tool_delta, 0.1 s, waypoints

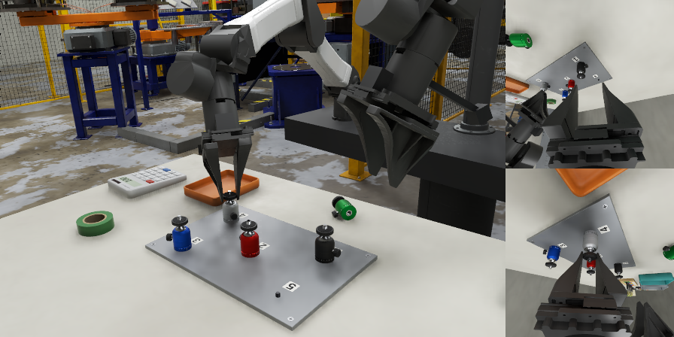R -54 297 689, 11 84 -54, 98 -1 19, 24. L 169 217 553, -47 87 -16, 32 0 -95, 44. Camera 354, -2 34 94, 100 5 0

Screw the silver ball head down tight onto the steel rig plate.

R500500500552500579490 L500500500500500500500
